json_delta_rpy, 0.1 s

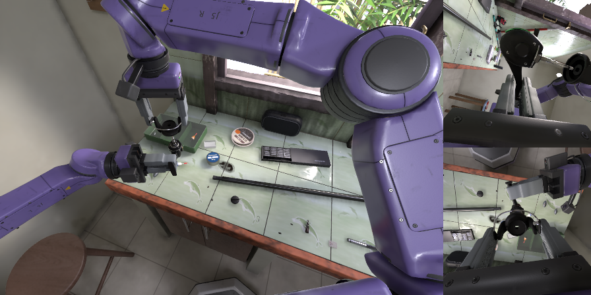R 488 62 345, -1 -1 -100, 16 99 -1, 71. L 436 71 240, -9 -100 -1, 13 -2 99, 14. Base. Head -9 50. Camera 126 -11 657, 63 -10 -77, -15 -99 0

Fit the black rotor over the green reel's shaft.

{"right": {"position": {"x": 0.2, "y": 0.0, "z": -2.1}, "grip": 0.65}, "left": {"grip": 0.00}}
